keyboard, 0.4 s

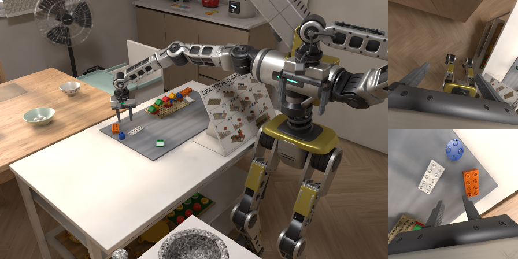R -341 867 1536, -3 99 13, -98 0 -22, 44. L 291 478 920, 0 100 0, -75 0 66, 110. Base. Camera 924, -1 52 85, 100 1 0

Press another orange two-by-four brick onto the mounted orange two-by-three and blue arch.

R> a2 f1 s1
